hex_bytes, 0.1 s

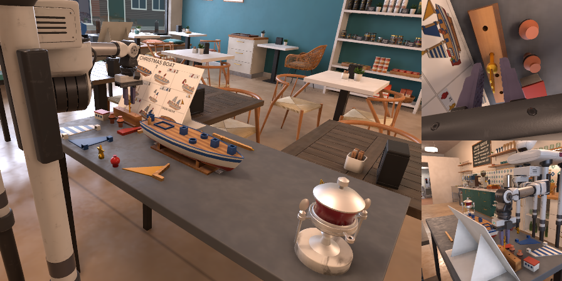R -327 404 1285, -1 100 0, -65 0 -76, 22. Base. Camera 502, 3 40 92, 100 -8 0

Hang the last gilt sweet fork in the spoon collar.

800800800800800800FFD800800800
